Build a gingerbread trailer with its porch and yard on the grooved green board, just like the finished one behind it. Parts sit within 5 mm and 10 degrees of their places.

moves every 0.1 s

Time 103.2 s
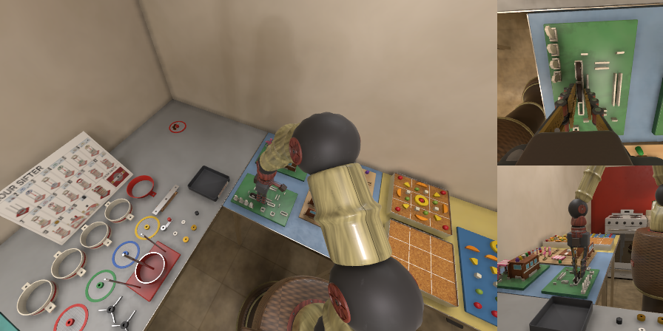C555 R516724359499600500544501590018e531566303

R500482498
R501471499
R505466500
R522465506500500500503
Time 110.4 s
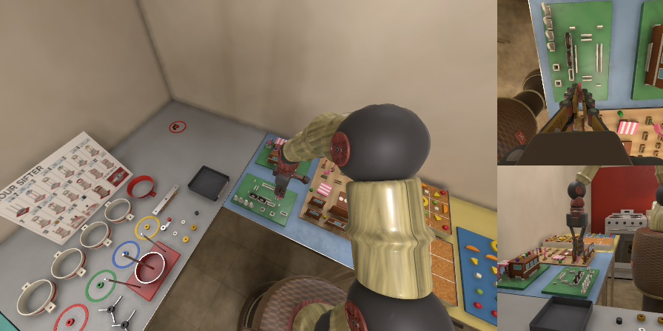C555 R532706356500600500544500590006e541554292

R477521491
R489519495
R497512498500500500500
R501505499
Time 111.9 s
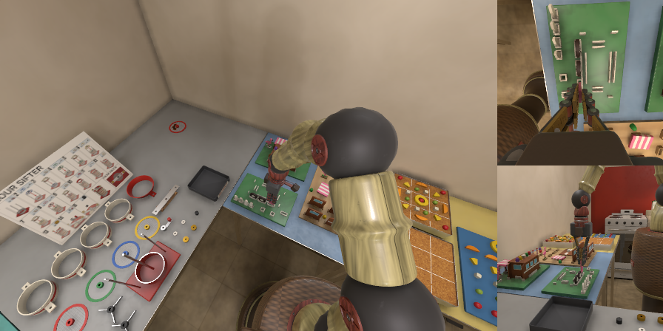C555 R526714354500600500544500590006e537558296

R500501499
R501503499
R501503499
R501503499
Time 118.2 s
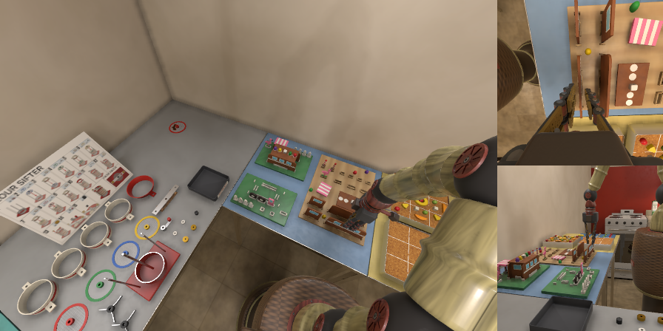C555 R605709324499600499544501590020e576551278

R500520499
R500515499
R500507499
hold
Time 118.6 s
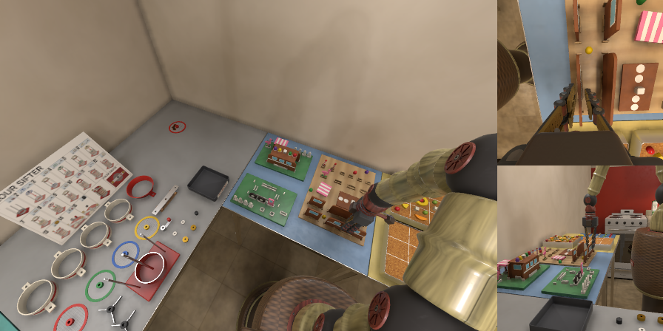C555 R604716323499600499544501590020e578555281

hold
R499498498500500500487
hold
hold
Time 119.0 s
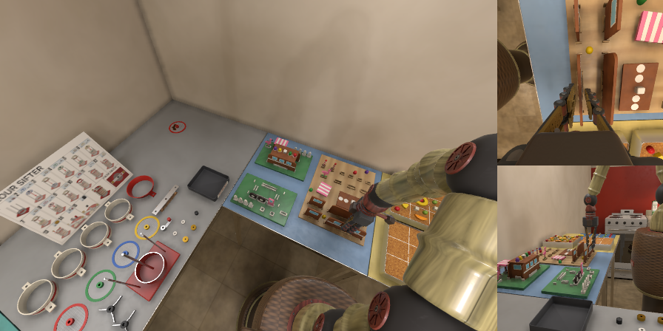C555 R605716323499600499544501590020e579555281

hold
hold
hold
hold
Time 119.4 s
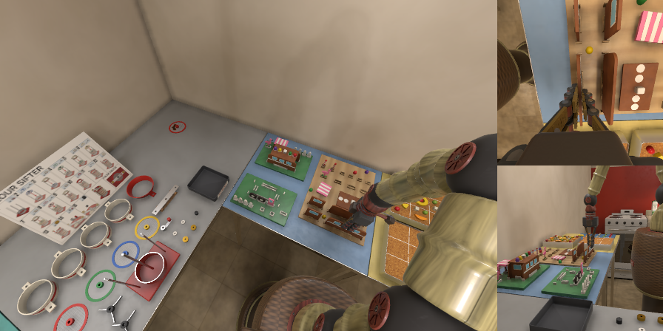C555 R605716323499600499544501590006e579555281

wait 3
R500491499
R500481499
R500467500
R497457501
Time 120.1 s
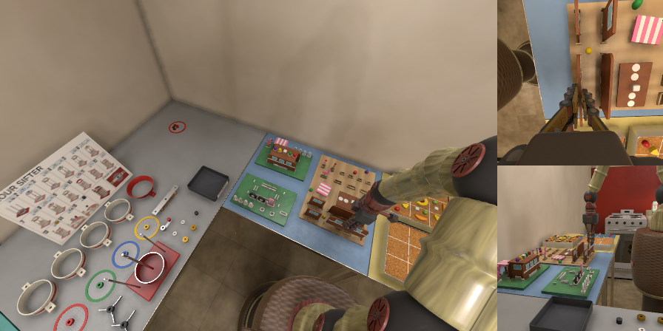C555 R604710323499600499544501590006e576551277

R489451507
R478453514
R467462522
R461471528
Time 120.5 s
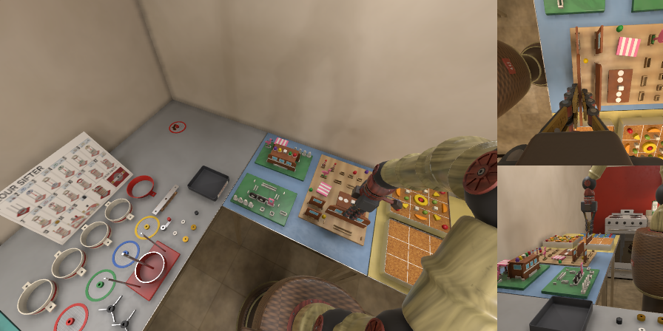C555 R597691329500600500544500590006e566543269

R457481530
R455488531
R453495531
R454498532501500501500
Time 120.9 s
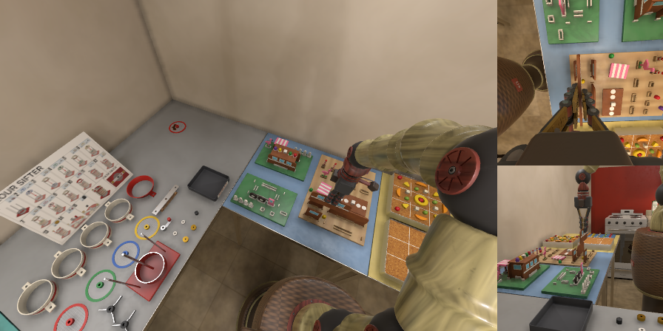C555 R579686341500600499544501590006e559542271

R454502531
R454504531
R454508531
R455510531
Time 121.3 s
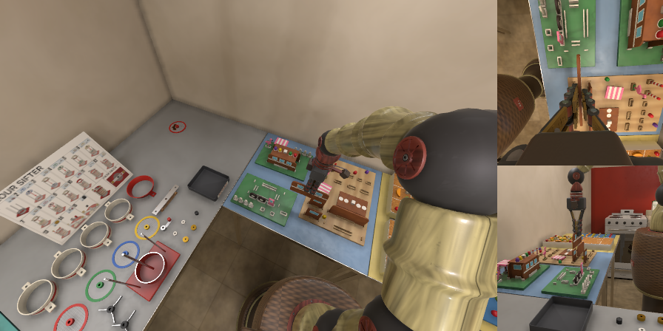C555 R561688354500600499544501590006e553545280

R455512530
R456514530
R456517529
R457520529
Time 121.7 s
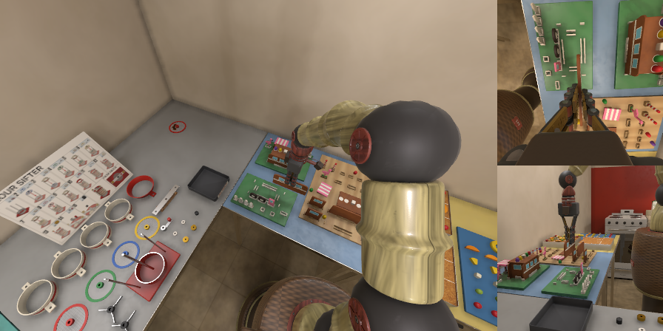C555 R543694366500600499544501590006e546552291

R459523528
R463526526
R472528519
R481527512
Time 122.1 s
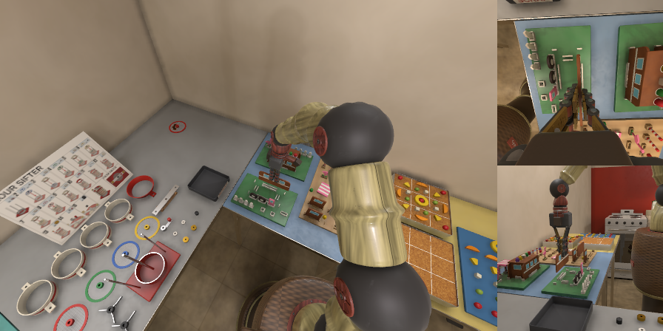C555 R528705376500600499544501590006e539561302

R491521505
R497513501
R500506499
hold
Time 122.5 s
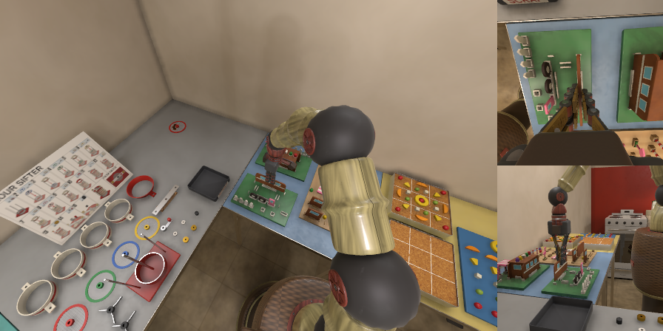C555 R526712378500600499544501590006e537566306

hold
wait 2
R501498499
R502497499
hold
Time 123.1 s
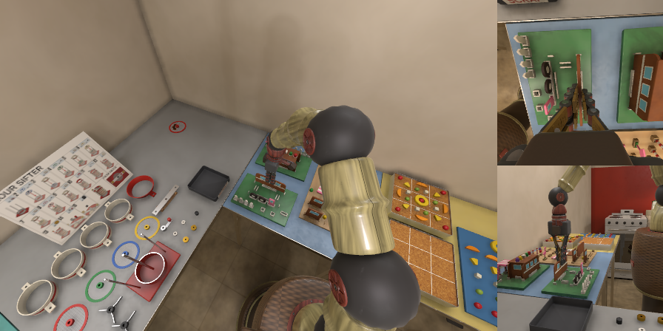C555 R526712378500600500544501590006e538566306

hold
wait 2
R501499499
R501500499
R501501498
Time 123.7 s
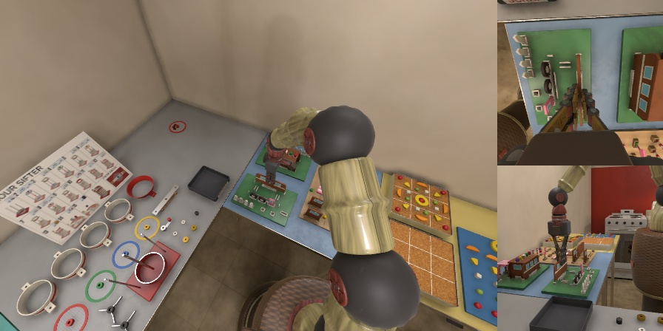C555 R526712378500600500544501590006e538566307

R501502498
R501503499
R501503499
R500503499
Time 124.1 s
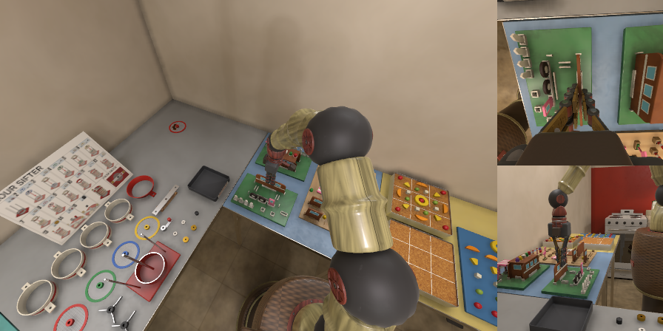C555 R526714378500600499544501590006e538567307

R500503499
R501503499
R501503499
hold
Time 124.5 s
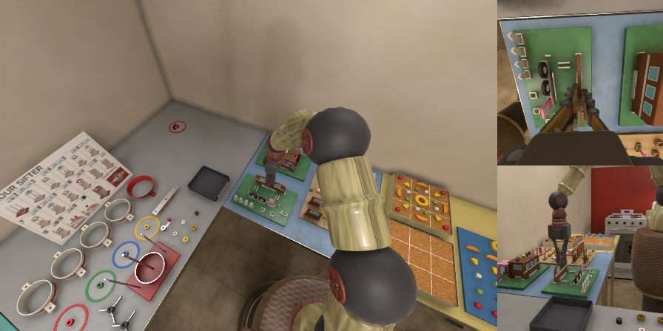C555 R526716378500600500544500590006e537568309

hold
R501498499
hold
hold
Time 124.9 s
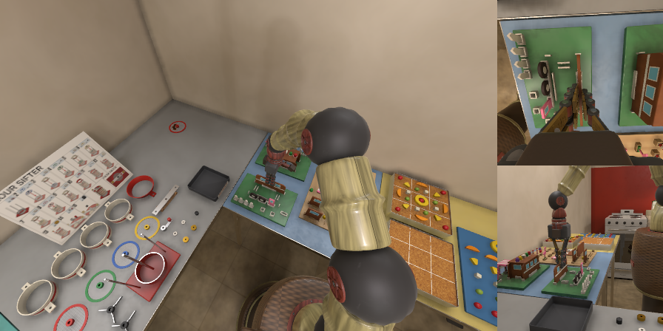C555 R526715378500600500544501590006e537568309

hold
R501498498500500500510
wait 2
R500498499
hold
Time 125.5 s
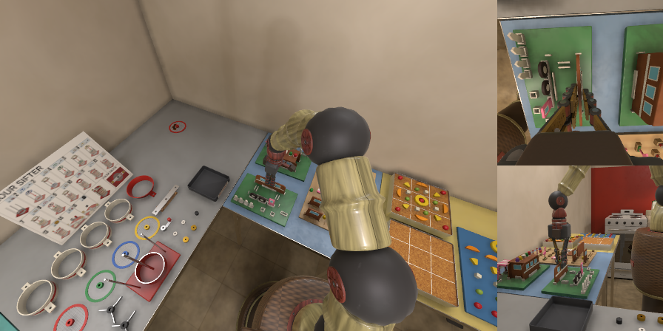C555 R526715378500600499544501590011e537568308

hold
hold
hold
R501492499500500500504
R501483498
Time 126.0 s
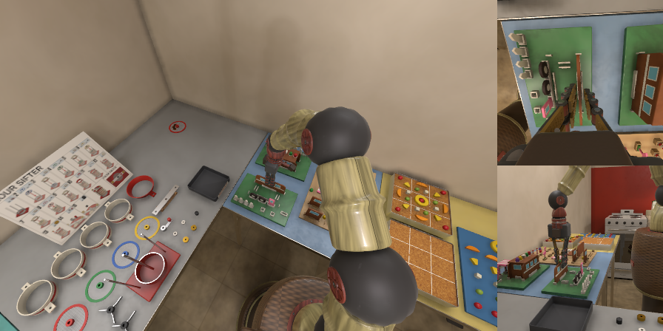C555 R526714378500600499544501590016e537567308

R501469499
R503461496
R517461485
R532468472500500500500
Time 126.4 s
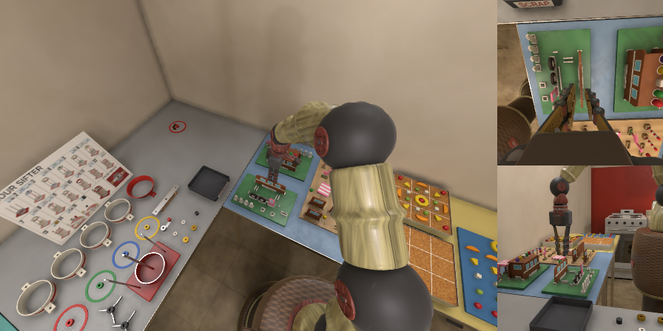C555 R531700374500600500544500590020e540559300

R542477465
R544483464
R544491462
R544495463
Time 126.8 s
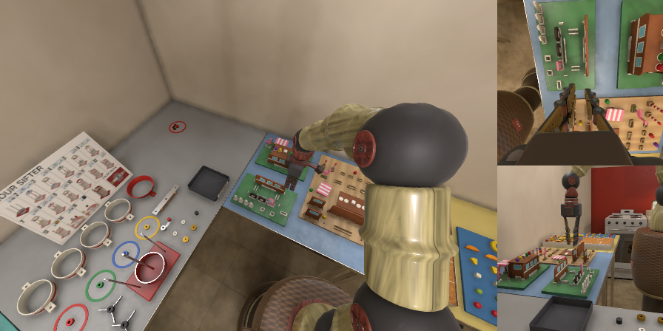C555 R547694360499600500544500590020e548550288

R545499462
R545503462
R544509463499500500500
R541515466
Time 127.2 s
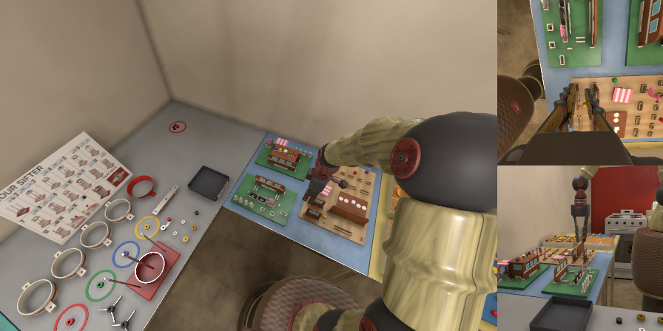C555 R565697346498600500544501590020e555547280

R532521473
R522525481
R511522490
R504515495
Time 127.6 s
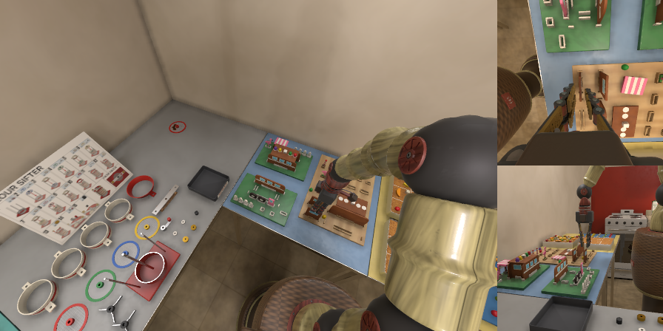C555 R572706340498600499544501590020e560550282

R500506499
hold
hold
hold
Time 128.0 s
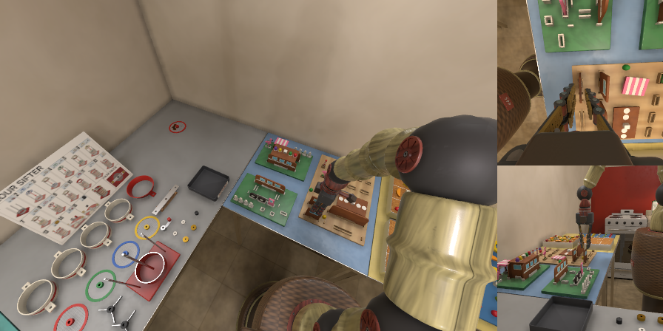C555 R572707339499600499544501590020e560551283

R501507499
R501516499
R501521498
R501518499
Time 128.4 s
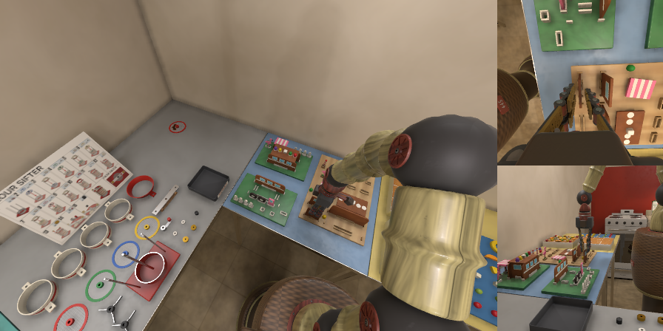C555 R573713340499600499544501590020e561554287

R500511498
hold
hold
R501498499501500500487
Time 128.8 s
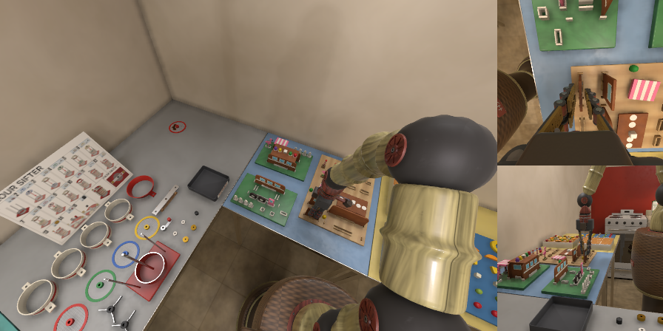C555 R572716339499600499544501590020e562555289

hold
R501498499500500500500
R500498499
hold
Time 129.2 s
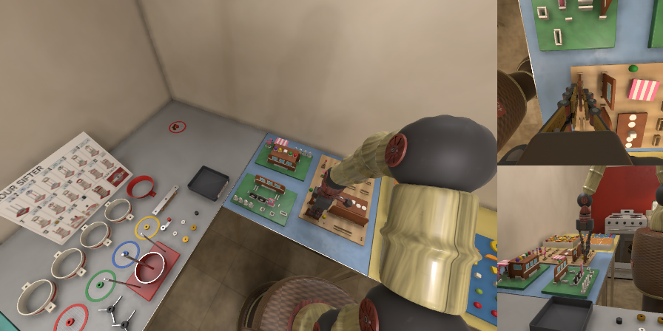C555 R572716339499600500544501590011e562555289

hold
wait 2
R501491499
R500482499
R497470501500504500500
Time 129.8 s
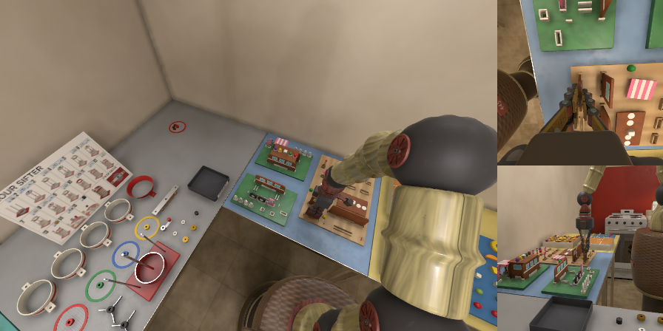C555 R572713339499600500544501590006e561553286

R493464502500509500500
R489465507500514500500
R485473509500517500500
R484480511500519500500
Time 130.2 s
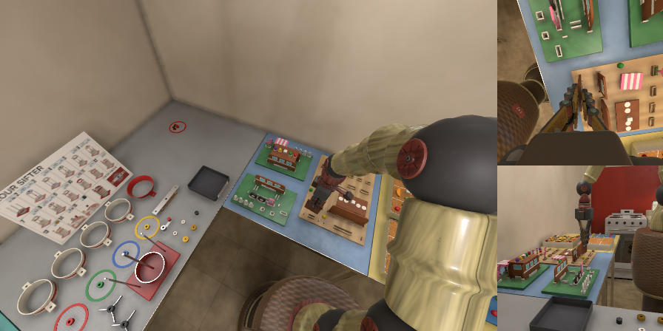C555 R568700342500600500560500580006e557547280

R484483510500519500500
R485485509500519501500
R485486509500519501500
R485488508500519501500
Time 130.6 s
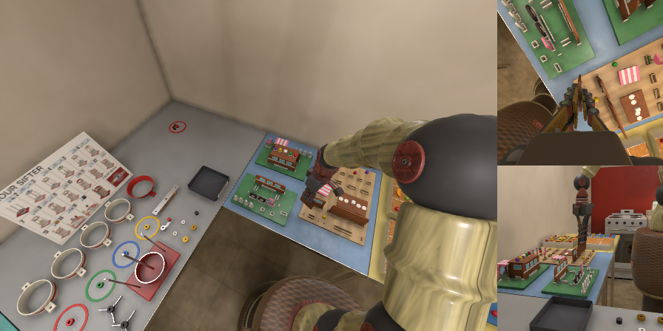C555 R561694346500600500579500561006e554546278

R484489509500519500500
R484489509500519500500
R484490509500518500500
R485491509500518501500
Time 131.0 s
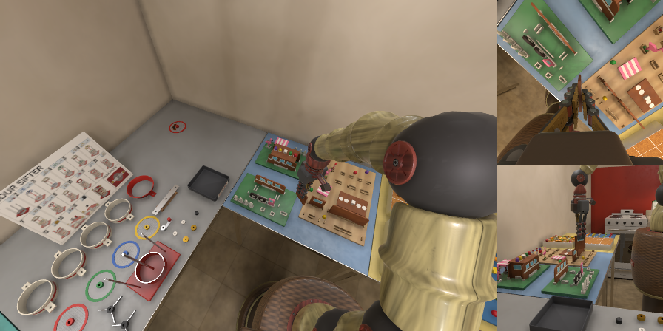C555 R555691350500600500591500541006e551545278

R485492508500519501500
R485492509500519500500
R485493509500519500500
R484494509500519500500
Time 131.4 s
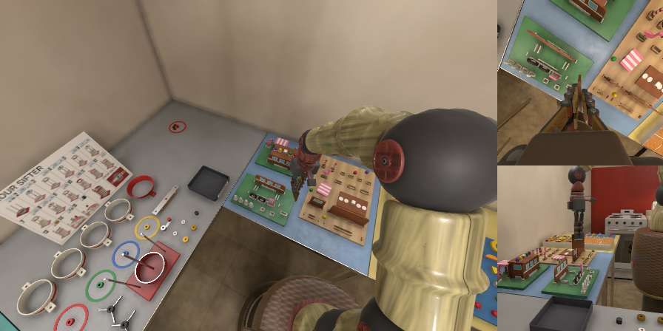C555 R549688354501600500599500515006e548545279

R484494509501519501500
R484495509501518501500
R485496508500518501500
R485498508500519500500
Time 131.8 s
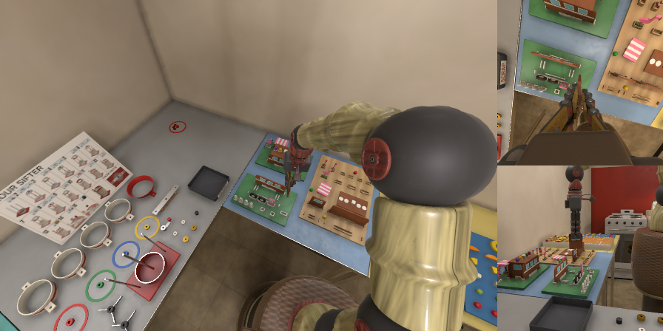C555 R541686359500600500599500485006e546546281

R485500509500519500500
R485505508500518500500
R486510508500516501500
R491518505500511501500
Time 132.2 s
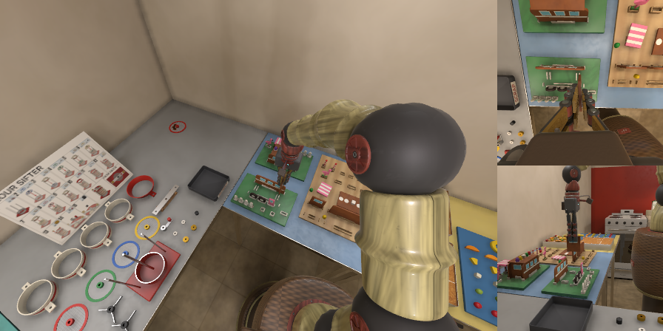C555 R535689363500600499592499460006e543548286

R497526501
R501530499
R502530498501500500500
R501529498
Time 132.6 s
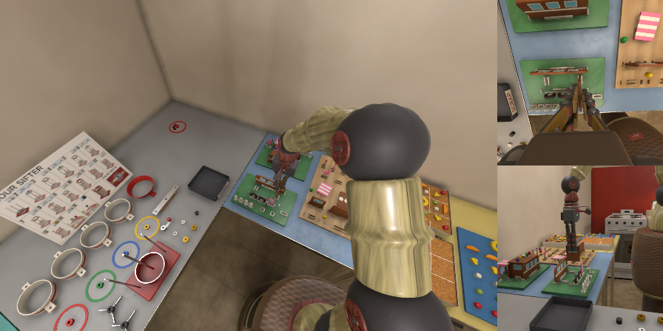C555 R534699363500600499590499456006e542554293

R500528498
R500521499
R501513499
R501505499
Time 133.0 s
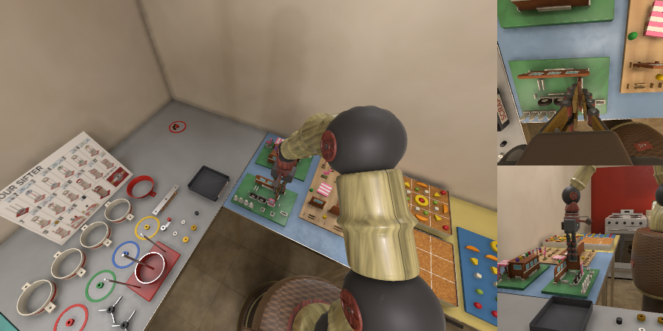C555 R534710363500600499590499456006e542559298

hold
hold
hold
R501499499
R502500501
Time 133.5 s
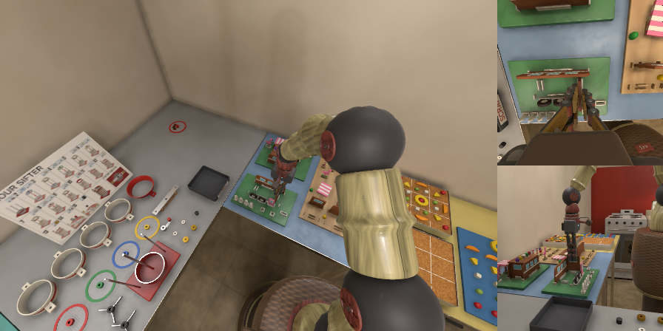C555 R534711363500600500590500456006e542559298

R502501501
R502502500
R501503499
R501503499
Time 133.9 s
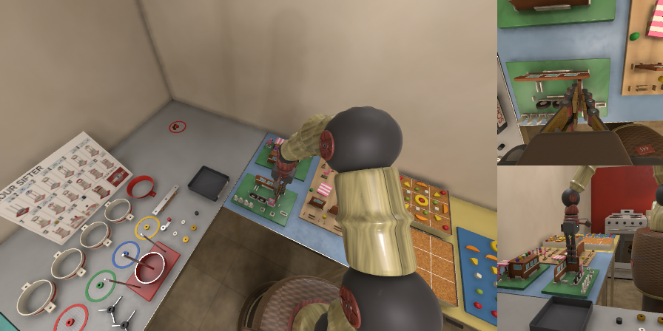C555 R534713363500600499590500456006e542560299

R500503499
R501503499
R501503499
R501503499
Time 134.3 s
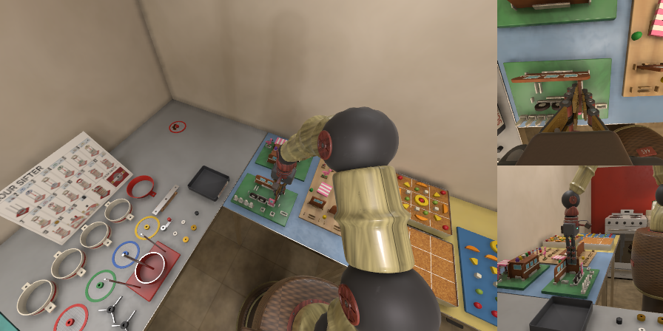C555 R534715364500600499590500456006e542562301

R500502498
hold
hold
R501501498500500500510
hold
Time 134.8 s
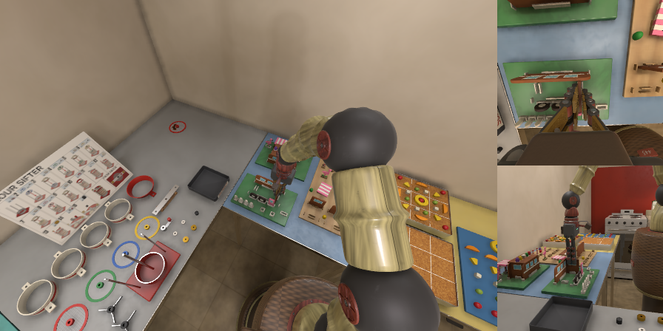C555 R534715364500600500590500456006e541562301

hold
hold
hold
hold
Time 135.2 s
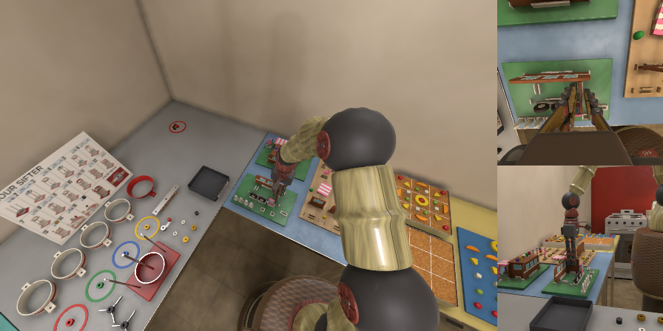C555 R534716364500600500590500456016e541562301

hold
hold
hold
hold
